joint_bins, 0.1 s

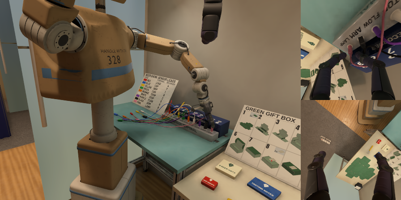R joints 151 5 146 70 59 76 116, 419 -398 1372, 0 0 -100, 0 100 0, 126, tips 0 -74 146, 0 74 147. L joints 83 29 -122 75 -44 -19 62, 514 326 927, 37 12 -92, -27 96 2, 22, tips 0 20 146, 0 -19 147. Torso joints 669. Base. Camera 413 -678 1352, -25 92 -29, 96 27 3

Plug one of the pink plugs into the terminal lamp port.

128 128 128 128 128 128 128 255 128 128 128 128 128 128 140 133 130 146 115 126 139 46 128 128 128 128 128 128 128 128 128 128
